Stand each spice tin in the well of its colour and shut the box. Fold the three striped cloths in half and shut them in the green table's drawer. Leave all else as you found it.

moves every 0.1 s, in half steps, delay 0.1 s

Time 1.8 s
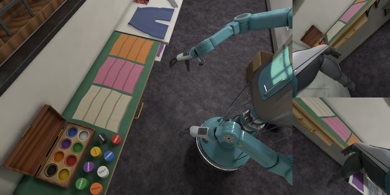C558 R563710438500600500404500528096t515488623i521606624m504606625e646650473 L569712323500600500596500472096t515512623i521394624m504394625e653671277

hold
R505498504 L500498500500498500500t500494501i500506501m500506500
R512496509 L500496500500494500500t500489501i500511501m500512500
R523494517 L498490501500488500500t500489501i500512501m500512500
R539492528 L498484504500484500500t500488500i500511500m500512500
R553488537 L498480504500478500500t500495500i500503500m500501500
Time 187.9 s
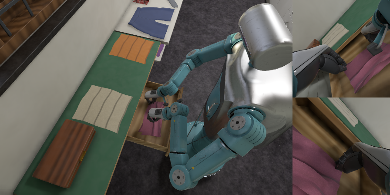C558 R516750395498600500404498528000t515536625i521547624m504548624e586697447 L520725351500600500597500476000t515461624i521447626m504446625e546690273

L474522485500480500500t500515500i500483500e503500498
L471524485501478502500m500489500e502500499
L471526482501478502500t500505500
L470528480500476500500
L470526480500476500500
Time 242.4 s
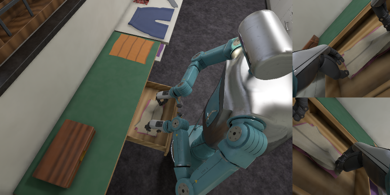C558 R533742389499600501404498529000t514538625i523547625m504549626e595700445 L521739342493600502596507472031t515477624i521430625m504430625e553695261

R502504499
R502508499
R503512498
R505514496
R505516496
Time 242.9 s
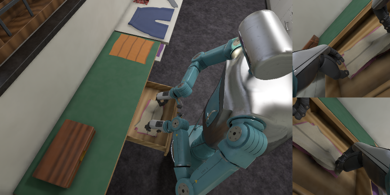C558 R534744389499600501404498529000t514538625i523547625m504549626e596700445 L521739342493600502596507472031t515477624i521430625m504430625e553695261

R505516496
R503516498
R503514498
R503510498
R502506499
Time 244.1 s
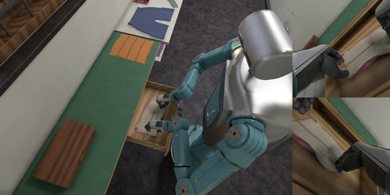C558 R535748388499600501404498529000t514538625i522547625m504549626e597702444 L521739342493600502596507472031t515477624i521430625m504430625e553695261

Rt501485499i500521501m500515500
Rt501483500i499520500m500514499
Rt500490501i499510500m500507499
Rt500497501i499503500
hold
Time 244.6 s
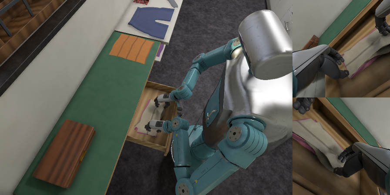C558 R535748388499600501404498529032t515523625i521571626m504569625e597702444 L521739342493600502596507472031t515477624i521430625m504430625e553695261

Rt500501500i500499500
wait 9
R498498501
R497494500
R497490500
R496488501
R494484502
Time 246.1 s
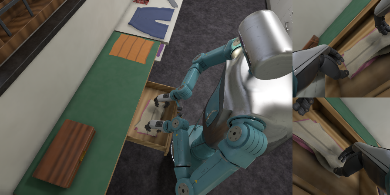C558 R534747388498600501404498529031t515524625i521570626m504570625e597702444 L521739342493600502596507472031t515477624i521430625m504430625e553695261

R494480502
R494478502
R492478503e488490507
R494480502
R494484502
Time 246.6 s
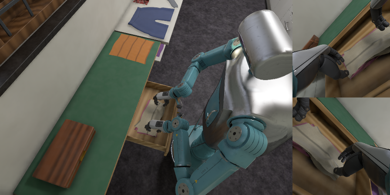C558 R533742388498600500404498529031t515524625i521570626m504570625e595700444 L521739342493600502596507472031t515477624i521430625m504430625e553695261

R496488501
hold
hold
hold
R498502504
R496502508
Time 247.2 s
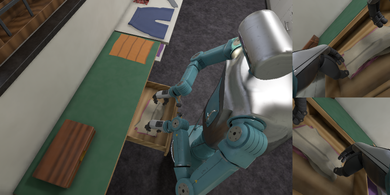C558 R532739389498600501404498529031t515524625i521570626m504570625e594699445 L521739342493600502596507472031t515477624i521430625m504430625e553695261

R490502517500500503500
R485504524501498504500
R483506530501498504500
R481504534501500504500
R479504539501500504500
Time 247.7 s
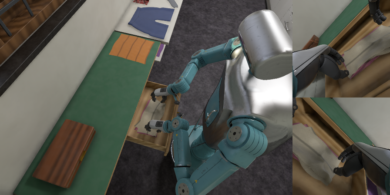C558 R529740394496600501404496528031t515524625i521570626m504570625e595698448 L521739342493600502596507472031t515477624i521430625m504430625e553695261

R481508537502500506500
R481514534502500506500
R485520529501500504500
R490524520
R494526509
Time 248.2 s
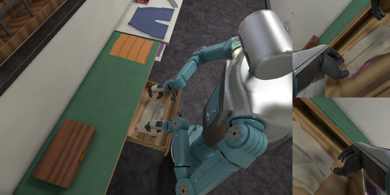C558 R523745404492600502404491528031t515524625i521570626m504570625e598696453 L521739342493600502596507472031t515477624i521430625m504430625e553695261

R497522502e500500500
R500516500
hold
hold
hold
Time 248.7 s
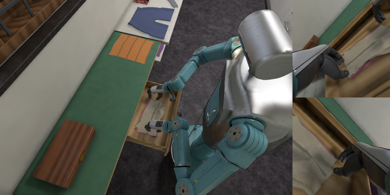C558 R523748404492600502404491528031t515524625i521570626m504570625e598696453 L521739342493600502596507472031t515477624i521430625m504430625e553695261

R500502500
R500506500
R500510500
R500510500
R500508500
hold
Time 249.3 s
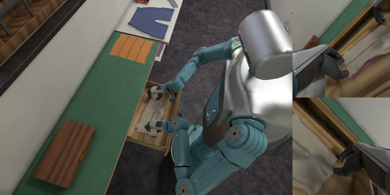C558 R523750404492600502404491528031t515524625i521570626m504570625e598697453 L521739342493600502596507472031t515477624i521430625m504430625e553695261

R500504500
hold
R500502500
hold
Rt501500499
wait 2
Rt501499500
hold
R501500502
R502500503
R502502506t500499501
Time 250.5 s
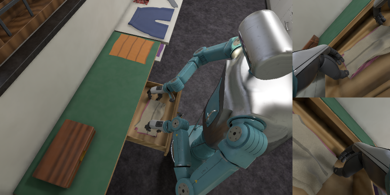C558 R523750404492600502404491528031t516524624i521570626m504570625e599697453 L521739342493600502596507472031t515477624i521430625m504430625e553695261

R502502509
R504502512
R502502513
R502502513
R504502512t499499500
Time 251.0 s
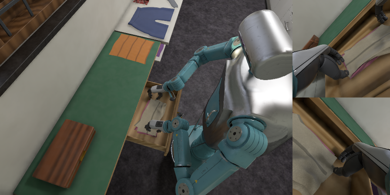C558 R524750406492600502404491528031t516524625i521570626m504570625e600696454 L521739342493600502596507472031t515477624i521430625m504430625e553695261

R504502512t498499500
R502502513
R504502515
R504502515
R502502513
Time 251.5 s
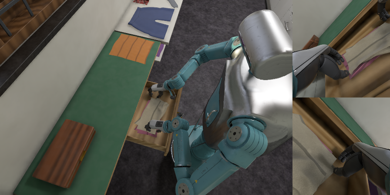C558 R525750410492600502404492528031t515524624i521570626m504570625e602695457 L521739342493600502596507472031t515477624i521430625m504430625e553695261

R502502513
R503502510
R502502509t498500500
R502502506
hold
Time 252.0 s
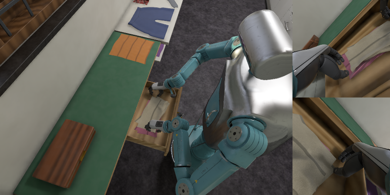C558 R525750412492600502404492528031t515524624i521570626m504570625e603694458 L521739342493600502596507472031t515477624i521430625m504430625e553695261

hold
hold
R500496500
R499490498t500499500
R496476498500500500500
R498466497500500497500t501500500
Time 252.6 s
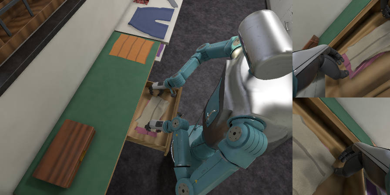C558 R526749412492600502404492528031t514524624i521570626m504570625e603694459 L521739342493600502596507472031t515477624i521430625m504430625e553695261

R499456498499500496500
R500452500499500496500
R501450502499500496500
R504448505499500496500
R506448508499500496500e488478517
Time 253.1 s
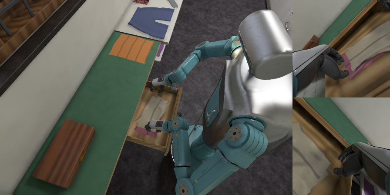C558 R526736412495600501404495528032t515524624i521570626m504570625e600690461 L521739342493600502596507472031t515477624i521430625m504430625e553695261

R506452511499500496500
R506458511499500496500
R506462511499500496500
R505474506499500496500
R502484503
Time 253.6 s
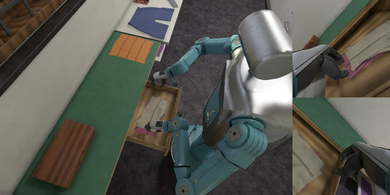C558 R527725415499600501404499528032t515524624i521570626m504570625e598686465 L521739342493600502596507472031t515477624i521430625m504430625e553695261

R501494502
hold
hold
R497502500t500503500i500497500m500497500
R495508496t501505499i500496499m500499500
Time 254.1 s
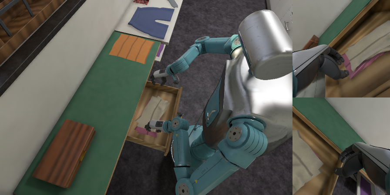C558 R528724415500600500404499528030t515524624i521569626m504569625e598685465 L521739342493600502596507472031t515477624i521430625m504430625e553695261

R491516492t500502500i500498500m500498500
R490524487
R488528484
R485530484
R482532483
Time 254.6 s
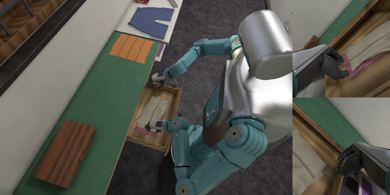C558 R525729412500600500404500528026t515526624i521567626m504568625e597688462 L521739342493600502596507472031t515477624i521430625m504430625e553695261

R482534483
R486536485
R488536487e494508485
R492538489e496506488
R494538492500500500500
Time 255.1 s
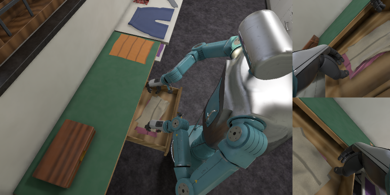C558 R521739408500600501404500528026t515526624i521567626m504568625e594692456 L521739342493600502596507472031t515477624i521430625m504430625e553695261

R496538495
R499534498
R500528500
R500522500
R500514500
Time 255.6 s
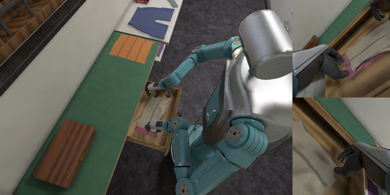C558 R520747408500600500404500528026t515526624i521567626m504568625e595694454 L521739342493600502596507472031t515477624i521430625m504430625e553695261

R500508500
hold
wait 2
R500502500
R500508500
R500512500
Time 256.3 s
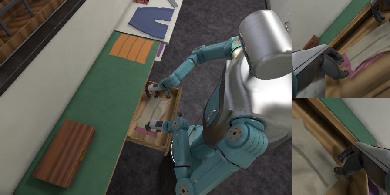C558 R520749408500600500404500528026t515526624i521567626m504568625e595695453 L521739342493600502596507472031t515477624i521430625m504430625e553695261

R500514500
R500512500
R501512502
Rt501501500
R501510502t502501500
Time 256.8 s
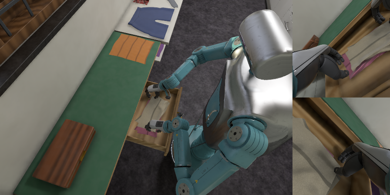C558 R520751407500600500404500528027t514526624i521567626m504568625e596695453 L521739342493600502596507472031t515477624i521430625m504430625e553695261

R501508502 L498500501
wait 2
Rt502501500
hold
Rt503501500i500500499
hold
R501506502500500500500
R501508502499500498500
Rt503501501i500500501
R500506500
hold
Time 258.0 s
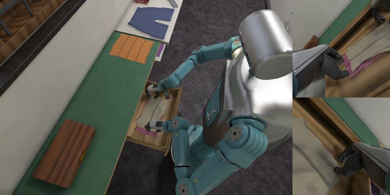C558 R520751408501600499404501528026t515526624i521567625m504568625e595695453 L521739343493600502596507472031t515477624i521430625m504430625e553695261

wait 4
Rt502501500
hold
hold
Rt502501499
R500508500500500497500
hold
Rt501500500
R503510500t500499500i500501500
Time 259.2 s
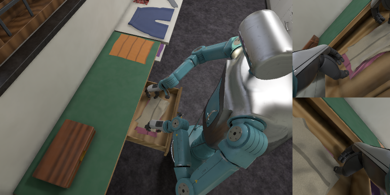C558 R520751407501600500404502528025t517527624i521566625m504568625e595695453 L521739343493600502596507472031t515477624i521430625m504430625e553695261

hold
Ri500502500
hold
Rt499499500
Rt499499501
Ri501502501
Rt499498501
Rt498498501
Rt499504500i500496500m500495500
R503508500i500495500
Rt499505500i500495500m500495500
Rt499505500i500494500m500495500
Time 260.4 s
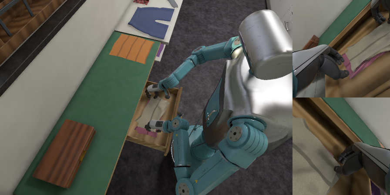C558 R520751407502600499404502528019t516530625i521564626m504563625e595695453 L521739343493600502596507472031t515477624i521430625m504430625e553695261

Rt500505500i500494500m500495500
Rt500506500i500494500m500495500
Rt500506500i500494500m500495500
Rt500506500i500493500m500495500
Rt500502499i500493499m500495500
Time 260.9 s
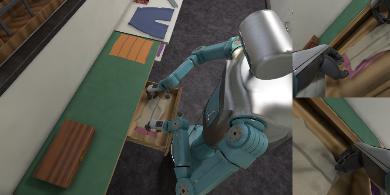C558 R520751407502600499404502527006t515535625i522556626m504556625e595695453 L521739343493600502596507472031t515477624i521430625m504430625e553695261

R502508503i500492498m500495500
Rm500494500
Rm500494500
Rt501509498i499496499m500499499
Rt502516495i498491496m500498497
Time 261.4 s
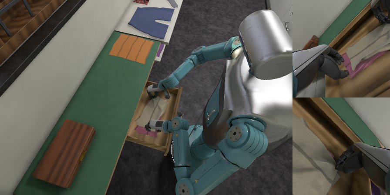C558 R520751407502600499404502527000t515535624i522549625m504547626e595695453 L521739343493600502596507472031t515477624i521430625m504430625e553695261

R501508502t502522492i498487494m501496496
hold
R501508502m500497499
Ri496494497
R501508502
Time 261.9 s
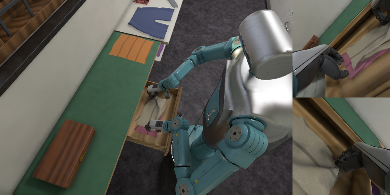C558 R520751407502600499404502527000t514544622i523544623m504548624e595695453 L521739343493600502596507472031t515477624i521430625m504430625e553695261

Ri497493497
Rt505513495i499491496
hold
Rt504514495i498491496m501495498
hold
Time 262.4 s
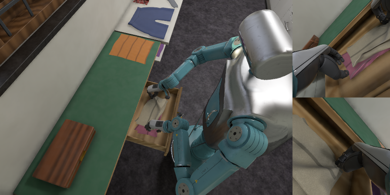C558 R520751407502600500404502528000t513545622i523545624m504548624e595695453 L521739343493600502596507472031t515477624i521430625m504430625e553695261

hold
R501510502m501494498
hold
R501508502
R503508500m500495497
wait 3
R501502502
hold
R503496500
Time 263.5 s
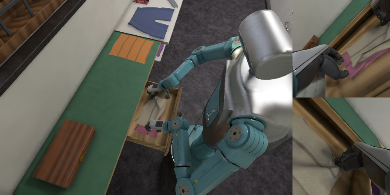C558 R520751407502600500404502528000t514546622i524543623m504547624e595695453 L521739343493600502596507472031t515477624i521430625m504430625e553695261

R503488500
R503482500
R503478500
R503476498
R502476499
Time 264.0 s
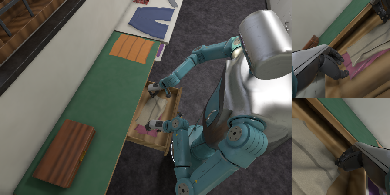C558 R521746407502600500404502528000t514547622i524543623m504547624e595694454 L521739343493600502596507472031t515477624i521430625m504430625e553695261

R502480499
R503484500
R503488500t502507498i496499499m501499499
R500492500t502505498i496500499
Rt501499500i498503501m500501500
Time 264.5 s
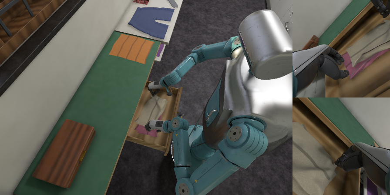C558 R521742407502600500404502528000t513546622i522546624m504549625e595693455 L521739343493600502596507472031t515477624i521430625m504430625e553695261

Rt501496501i501504501m499501500
hold
Rt501497500
Ri501503501
Rm500501500
Rt501496501i502505502m499502501
R502502499499500498500t500490502i503511503m500508502
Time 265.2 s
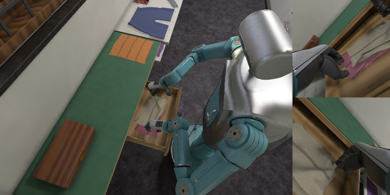C558 R521742407502600500404502528000t512544621i522546624m503551625e595693455 L521739343493600502596507472031t515477624i521430625m504430625e553695261

Rt500481502i502521503m499516501
R504504499t501481501i501521501m500514499
R506508498499500498500i500516500m501513499
R508510497499502496500t501494500i499508499m501507500
R506510495i498502499
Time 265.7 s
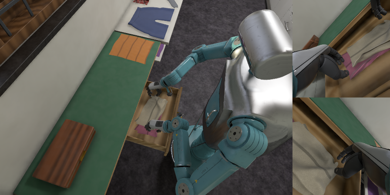C558 R523743407504600499404504528031t513524623i524570627m503569626e595693455 L521739343493600502596507472031t515477624i521430625m504430625e553695261

R505510496498500497500t501500501
R506510498m501500500
R504510499i499500500
R503512498502500499500t501501500
R503512498i499499499m500499499
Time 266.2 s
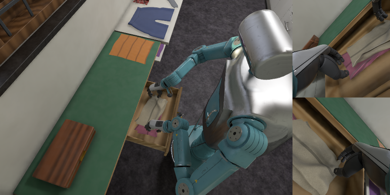C558 R524746406506600498404506528033t514523624i522570626m504571626e596695454 L521739343493600502596507472031t515477624i521430625m504430625e553695261

R502508499t501501500
R502506499
Rt501500500
hold
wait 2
R500504500
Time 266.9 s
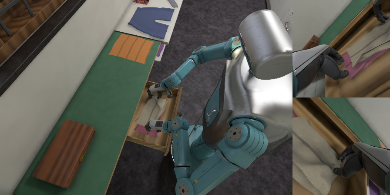C558 R524748406506600498404507528031t515524624i521569625m504570625e596695453 L521739343493600502596507472031t515477624i521430625m504430625e553695261

hold
R500506500
R500506500
R500506500
R500504500
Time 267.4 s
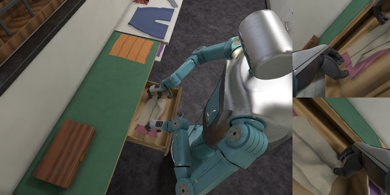C558 R524749406506600498404507528031t515524624i521569625m504570625e596695453 L521739343493600502596507472031t515477624i521430625m504430625e553695261

R500506500
R500506500
R500506500i500501501
hold
hold
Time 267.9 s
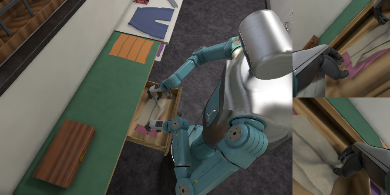C558 R524750406506600498404506528031t515524624i521569625m504570625e596696452 L521739343493600502596507472031t515477624i521430625m504430625e553695261

R500500500
hold
Ri500502500
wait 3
R498502501
R498502504
R495502506
R492502509
R490504507
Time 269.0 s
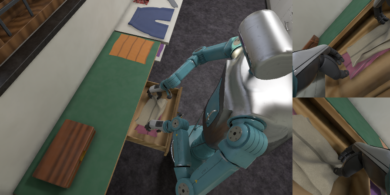C558 R524750406506600498404506528031t515524624i521570625m504570625e596696453 L521739343493600502596507472031t515477624i521430625m504430625e553695261

R490504507
R492504509i500501500
R490502510
R490504510
R490504507m500501501
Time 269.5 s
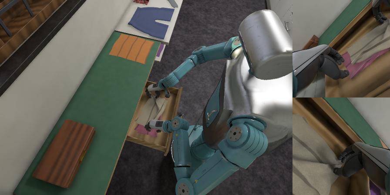C558 R521750409506600498404506528031t515524624i521569625m504569625e595695453 L521739343493600502596507472031t515477624i521430625m504430625e553695261

R493504508i500503501
R493504508
R495504506
Rm501503501
hold
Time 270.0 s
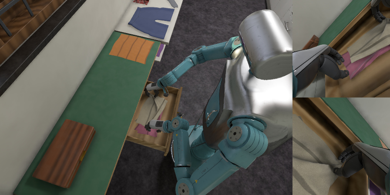C558 R519750410506600498404506528030t515524624i521569625m504569625e595694453 L521739343493600502596507472031t515477624i521430625m504430625e553695261

hold
Ri500503500m500503501
R502506499500500500500
R502508499501500504500i500504500
R504508499500500507500i500503501m499503501
R504510499502500509500
R504510499502500506500
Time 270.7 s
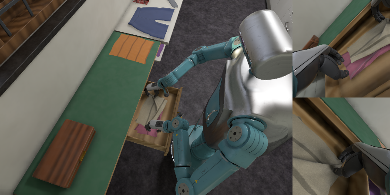C558 R519751410501600499404502528032t515524624i521571625m504570625e597695453 L521739343493600502596507472031t515477624i521430625m504430625e553695261

Ri500501500
Ri500498500m500502501
hold
R502508499t500500501
Rm500501501
hold
Ri500499499
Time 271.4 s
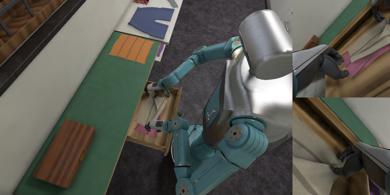C558 R519750410500600500404500528031t515524625i521570625m504571626e597695453 L521739343493600502596507472031t515477624i521430625m504430625e553695261

hold
R503510500t501499500
hold
Rm500501500
Rm500500499
hold
R503510500500500497500
hold
R502508499m500499500
hold
